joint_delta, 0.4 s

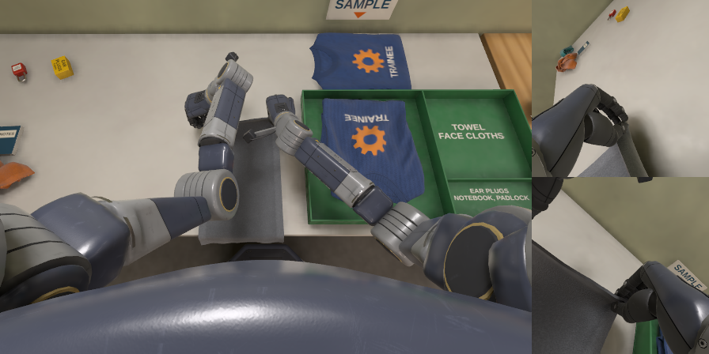R joints 21 21 -65 70 -24 -37 54, 560 -21 75, 30 5 -95, 94 17 31, 0, tips 15 38 125, 20 51 126, 3 49 126, -12 47 122, -28 49 110. L joints -32 40 35 45 -62 -82 97, 559 190 75, 1 3 -100, -14 -99 -3, 0, tips 14 -44 122, 21 -57 125, 4 -57 125, -13 -53 122, -27 -53 109. Torso joints 734. Base. Head 0 69. Camera 90 0 769, 36 0 -93, 0 -100 0

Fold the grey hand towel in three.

R494507503493503502503500t503530486i499481492m502493496r500500500l500500500 L508509496483495502502500t505479490i499515494m500508496r501501499l500500500 B500500500 E500499
